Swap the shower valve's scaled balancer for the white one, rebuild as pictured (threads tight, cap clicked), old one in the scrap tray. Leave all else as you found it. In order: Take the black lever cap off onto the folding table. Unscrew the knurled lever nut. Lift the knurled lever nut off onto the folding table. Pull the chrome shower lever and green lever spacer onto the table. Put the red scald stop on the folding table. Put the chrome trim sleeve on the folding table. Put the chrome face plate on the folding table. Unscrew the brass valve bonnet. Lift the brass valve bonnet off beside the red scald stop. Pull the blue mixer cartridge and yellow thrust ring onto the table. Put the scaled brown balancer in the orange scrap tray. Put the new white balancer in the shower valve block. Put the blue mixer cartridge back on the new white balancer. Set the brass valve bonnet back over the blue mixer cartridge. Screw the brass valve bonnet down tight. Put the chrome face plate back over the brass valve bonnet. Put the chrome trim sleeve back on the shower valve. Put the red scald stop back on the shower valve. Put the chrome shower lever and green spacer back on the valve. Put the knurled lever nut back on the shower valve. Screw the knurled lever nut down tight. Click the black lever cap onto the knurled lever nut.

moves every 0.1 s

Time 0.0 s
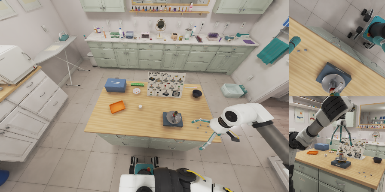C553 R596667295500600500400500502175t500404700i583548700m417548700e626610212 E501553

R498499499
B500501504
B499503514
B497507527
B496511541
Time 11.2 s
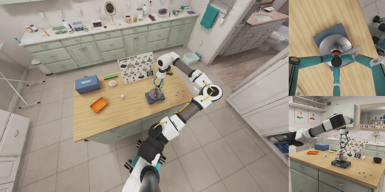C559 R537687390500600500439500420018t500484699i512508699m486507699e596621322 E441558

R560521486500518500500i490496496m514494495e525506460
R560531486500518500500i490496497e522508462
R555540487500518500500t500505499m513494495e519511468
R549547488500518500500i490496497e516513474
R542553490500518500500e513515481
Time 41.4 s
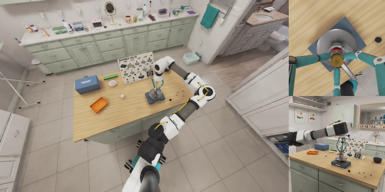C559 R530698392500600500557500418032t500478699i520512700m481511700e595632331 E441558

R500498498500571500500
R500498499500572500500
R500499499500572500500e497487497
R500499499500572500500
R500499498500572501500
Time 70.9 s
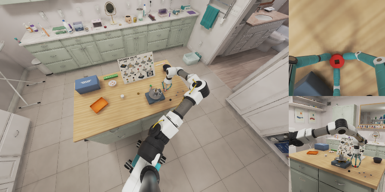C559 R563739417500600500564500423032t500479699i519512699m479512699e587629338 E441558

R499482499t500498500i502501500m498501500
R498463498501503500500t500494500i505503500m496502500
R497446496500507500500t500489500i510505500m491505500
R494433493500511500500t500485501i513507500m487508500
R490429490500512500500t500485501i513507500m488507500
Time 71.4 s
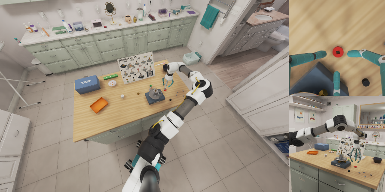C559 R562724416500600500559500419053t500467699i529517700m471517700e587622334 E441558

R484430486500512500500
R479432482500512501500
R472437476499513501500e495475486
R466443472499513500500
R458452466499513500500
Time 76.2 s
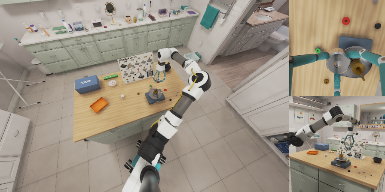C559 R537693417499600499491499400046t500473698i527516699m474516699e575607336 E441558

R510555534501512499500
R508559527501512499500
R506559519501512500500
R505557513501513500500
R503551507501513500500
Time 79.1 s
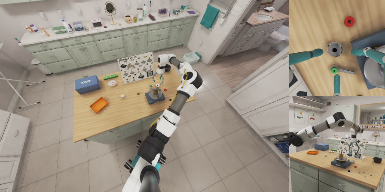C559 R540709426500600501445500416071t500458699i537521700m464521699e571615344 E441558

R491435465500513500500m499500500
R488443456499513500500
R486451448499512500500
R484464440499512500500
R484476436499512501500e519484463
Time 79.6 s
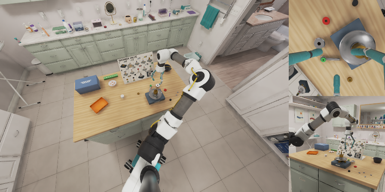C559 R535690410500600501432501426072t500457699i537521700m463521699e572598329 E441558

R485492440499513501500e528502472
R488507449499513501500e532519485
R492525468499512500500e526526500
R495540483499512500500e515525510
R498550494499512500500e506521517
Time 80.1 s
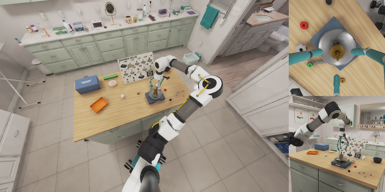C559 R530696392500600501419500441072t500457699i537521700m463521699e583601322 E441558

R499553498499512500500
R500546499500508500500
R500534498
R500519498
hold
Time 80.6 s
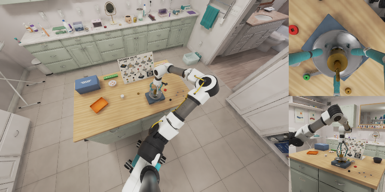C559 R530712392500600500414500449072t500457699i537521700m463521699e583605326 E441558

hold
hold
hold
R500505499t500503500i498498500m502499500
R499512499t500505500i496497500m504498500
R499515499i496497500
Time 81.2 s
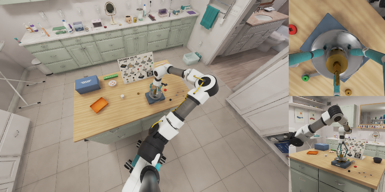C559 R529715392500600500414500449066t500461699i534519700m466520699e583606327 E441558

R500513499t500505500i495498500m504498500
R501508499t500505500i495498500m504498500
Rt500505500i495498500m504498500
R500500498t500505500i495497500m504497500
Rt500505500i495497500m504497500
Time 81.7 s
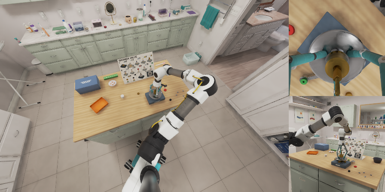C559 R530718392500600500414500449052t500468699i528516700m471517700e582607328 E441558

Rt500505500i500499500m504497500
Rt500499500m505498500
Rt500507498i490494497m509495498
R500497499t500515496i478488494m519490495
R500491499t500523494i470484490m526485491
R500481499t500521494i472484490
R500468498m527485491
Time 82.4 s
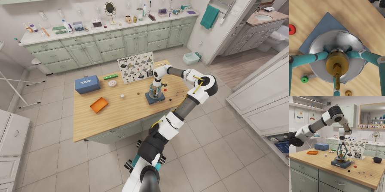C559 R530715392500600500414500449047t500471699i526516699m473515700e582607328 E441558

R500458498
R500451498t500519495m527485490
R500449498
R500449498e500492490
R499451498500501500500e500494493
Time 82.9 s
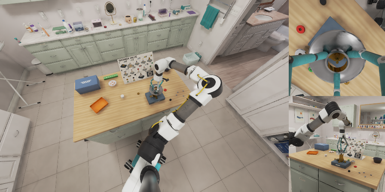C559 R530697392500600500414500449047t500471698i526516699m474515699e582601321 E441558

R490457495e503503500
R479465492500502500500e500504506
R463478486500503500500
R450490482500504500500
R442504478499504500500
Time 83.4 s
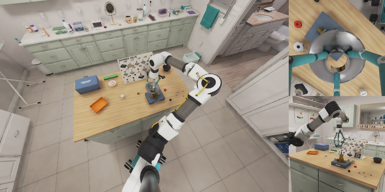C559 R519685389500600501412500452047t500471698i527516699m474515699e580599322 E441558

R440515478
R444527479500503501500
R448535481500503501500
R455543483500504501500
R461549485500504501500
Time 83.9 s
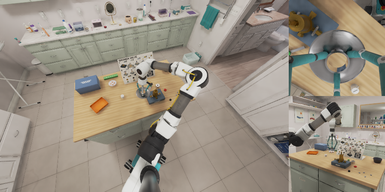C559 R495699381501600500410501456047t500471698i527516699m474515699e568598333 E441558

R468555487500504501500
R474557489500503501500
R481557491500503501500
R486554493500503501500e483524528
R491549495500503501500e486524524
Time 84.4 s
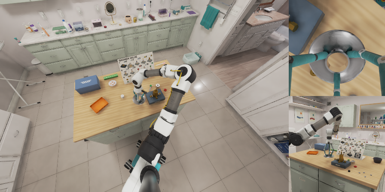C559 R486720377500600500408500460047t500471698i527516699m474515699e558603346 E441558

R495543497501503501500e489521520
R498535498501503500500e491519517
R499528498501503500500e493516514
R500520498500503500500e496515511
R500513498i472485490e498510507
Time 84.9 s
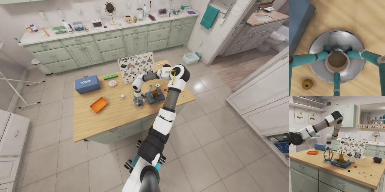C559 R485736377500600500406500465047t500471698i527516699m474515699e553610352 E441558

R500506498
hold
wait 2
Rt500509498i486492496m514493496
R500499498500501500500t500500499i500500501m500500501
R500498498t500499500i501500500m499500500
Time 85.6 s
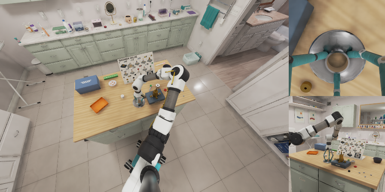C559 R485738377500600500406500465049t500470698i527516700m473516700e552611353 E441558

R500496498t500499500i501501500m499501500
R500488499t500499500i501501499m499501499
R501477499t500498500i502501500m498501500
R502460499501505500500t500493501i505503500m495503500
R505445500500511500500i505502500
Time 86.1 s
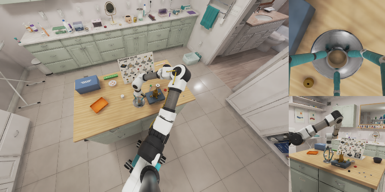C559 R485732377500600500406500467056t500466699i530518700m470518700e554608350 E441558

R510436501500516500500m497502500
R516434503500518500500
R524436506500519500500
R530439509500519500500
R538445512500519500500e527488468
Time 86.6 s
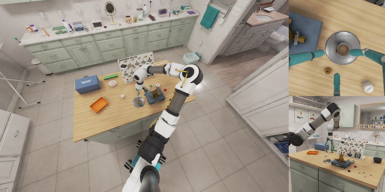C559 R492706379499600501400500491064t500462699i534520699m467519700e562596336 E441558

R545451513499519500500e534501474
R551459516499519500500e535506477
R556466517499519500500e536512480
R559475519500519499500e533515483
R560484519500519499500e528513485
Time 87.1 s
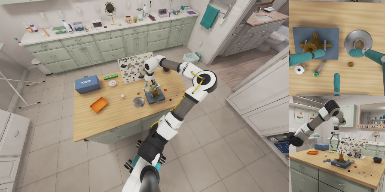C559 R512689386499600500402499519064t500462699i534519699m467519700e576597325 E441558

R555495517500518499500e519509488
R546506514500518499500e512505492
R530521508500519499500e505505500
R515535504500519499500e500506507
R505545500500519499500e497508513
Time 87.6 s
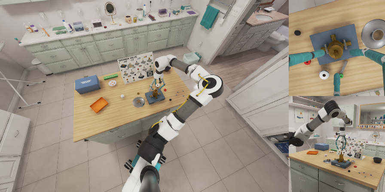C559 R529694392499600500410499544064t500462699i534519699m467519700e581599321 E441558

R501548499500518499500e491504515
R500540498
R500530498501507500500
R499517498
hold
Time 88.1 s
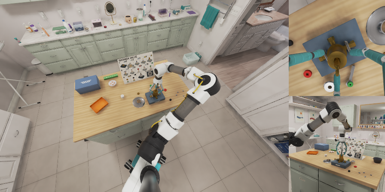C559 R530709392500600500419500558064t500462699i534519699m467519700e579600325 E441558

hold
hold
hold
R500505499t500505500i496498500m504497500
R500511499
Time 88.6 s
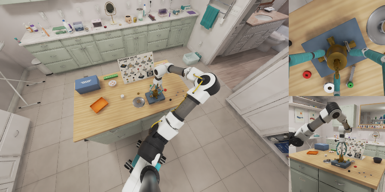C559 R530711392500600500419500559060t500464700i532519700m468518700e579600325 E441558

R500515499t500505500i496497500m504497500
R500513499t500505500i496497500m505498500
R500508498t500505500i496497500m505498500
Rt500505500i495498500m505498500
Rt500505500i495498500m505497500
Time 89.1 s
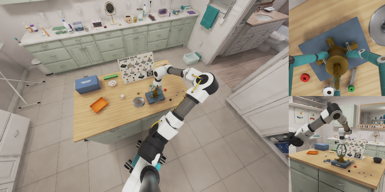C559 R530715392500600500419500559046t500472700i527515700m475515700e579602327 E441558

R500499499t500505500i495498500m504497500
Rt500501500i496497500m501499500
Rt500505498i495497498m506496498
Rt500515496i482490494m518489494
Rt500521494i476487491m525486491
Rt500522493i474485490m527484490
Rt500524492i471483488m530483488
Rt500526491i467481487m533481486
R500498499500499500500
R500498499500496500500
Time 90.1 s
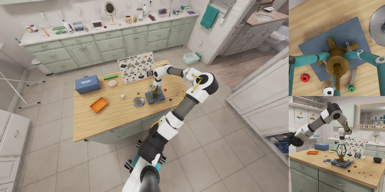C559 R530716392500600500419500559038t500475699i523513699m478513699e579602327 E441558

R500498499500492500500
R500498499500489500500
R500498499500486500500
R500498500500485500500i470479487m535484486
R500498500500484500500
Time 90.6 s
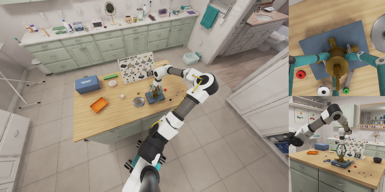C559 R530716392499600500411500546038t500475699i519516699m475510699e580603328 E441558

R500498500501484500500i473477487m537487486
R500498500501484500500i474475487m538488486
R500498500501483500500
R500498500500482499500i474474487m539489486
R500498500500479499500
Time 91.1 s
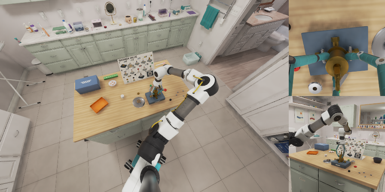C559 R530716392500600500403500525038t500475699i521515699m476511699e582605328 E441558

R500498500500476500500
R500498499500472500500e510516504
R500498497500467500500i467481487m532483487
R499498497500460500500i465483486m529481487
R499498497500453500500
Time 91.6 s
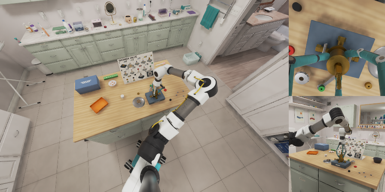C559 R530716392500600500401500484038t500476698i525511699m481515699e585610328 E441558

R499498497501445500500
R500498497501438500500i464481486m531481487
R500498497501433499500t500524492i465482486e511523504
R500498497501431499500
R500498497501431499500
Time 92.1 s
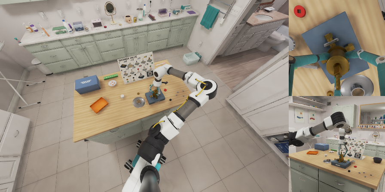C559 R529716392500600500449500414038t500476698i524513699m479514699e589618328 E441558

R501498497500431500500
R501498498500431500500
R501498498500431500500e506520505
R501498498501431500500
R501498498501431500500
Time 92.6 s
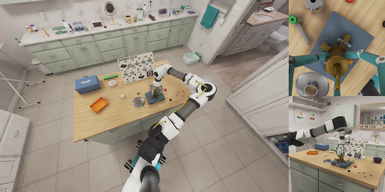C559 R529716391500600500544500410038t500475698i523513699m479513699e592625329 E441558

R501498498501431500500
R501498499501431500500
R501498499501432500500e504516503
R501498499501432500500
R501498499501431500500
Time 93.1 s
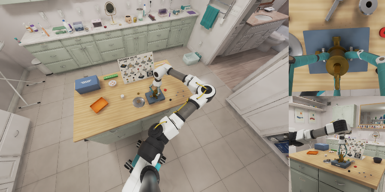C559 R529716392500600500599500486038t500475698i523513699m479513699e594630330 E441558

R501498499501431500500
R501498500501431500500
R501498500500431500500e502513503
R500498500500431500500i466482486m533483486
R500498500500431500500
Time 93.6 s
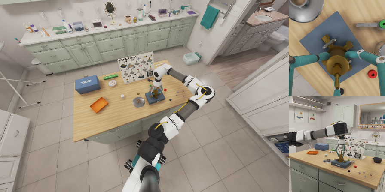C559 R530715392500600500573500569038t500475698i523513699m479513699e595634331 E441558

R500498500501431501500
R500498500500431501500e502510502
R500498500500431500500
R499498500500435500500
R499498499501453500500
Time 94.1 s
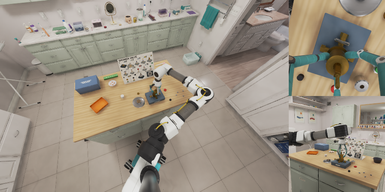C559 R530716392500600500474500597038t500475698i523513699m479513699e596638332 E441558

R499498499500474500500
hold
hold
hold
hold
R499498499500503500500t500512497i482491495m517491494
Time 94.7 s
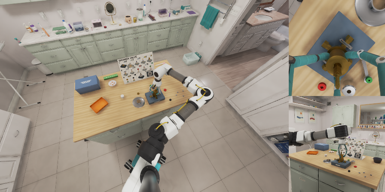C559 R530716392500600500453500588038t500475698i523513699m479513699e596638332 E441558

R499498499500509500500t500499500i500500501m500500501
R499498499500528500500i501500500m499500500e499500501
R499498499500548500500t500499500i501501500m499501500
R500499499500564500500t500499499i501502499m499500499e499497500
R500499499500570500500t500498500i502502500m498501500
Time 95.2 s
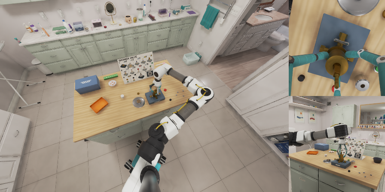C559 R530715392500600500495500600043t500472699i525514699m477515700e595637331 E441558

R500499498500572500500i501501500
R500498498500572500500t500499500e498493500
R500498498500572500500m498501500
R500498499500572500500t500499500i501500500
R500499499500572500500t500499501i501501500m498500500e498492499
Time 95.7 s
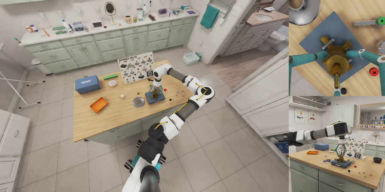C559 R530715392500600500583500555047t500470698i526515699m474516700e595633331 E441558

R500499499500572500500t500499501
R500499498500571500500t500499501
R500499498500571500500e497491500
R500498499500572500500
R500498499500572500500
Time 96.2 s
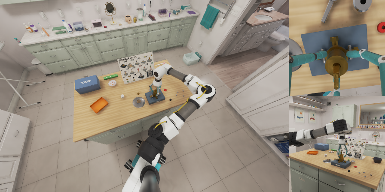C559 R530715392500600500590500457049t500469700i527516699m473515700e594629330 E441558

R500498499500572500500e496489500
R499499499500572500500
R499499498500572500500
R500499499500572500500
R500499498500572500500e493487499
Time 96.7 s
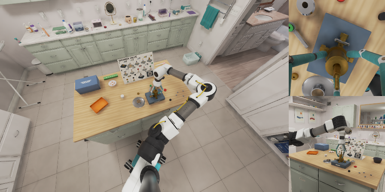C559 R529716392500600500509500400049t500469700i527516699m473515700e591623330 E441558

R500498498500572500500
R500499498500571500500
R500498499500572500500
R500499499500572500500e490484501
R500499499500572500500
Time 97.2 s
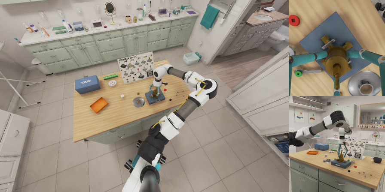C559 R530715392500600500419500441049t500469700i527516699m473515700e588614328 E441558

R500499499500571500500
R500499499500571500500
R500498499500572501500
R500498498500568501500e484481500
R500498498500549501500
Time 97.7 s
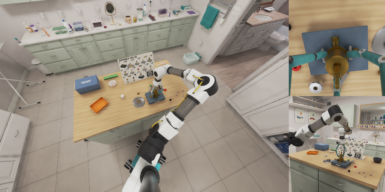C559 R530715392500600500404500529049t500469700i527516699m473515700e581605327 E441558

R500499498500527500500
R500499499
hold
hold
hold
R500498499500499500500t500505500i496498501m505497500
